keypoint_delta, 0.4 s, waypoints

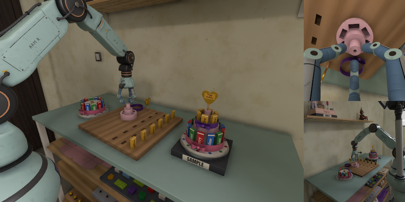R -143 310 846, 0 100 0, -76 0 65, 33, tips 0 -25 146, 21 13 146, -21 12 146. Base. Camera 1286, 0 34 94, 100 0 0

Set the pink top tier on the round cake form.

R500525500492500507507500494t500505501i495497501m504498501
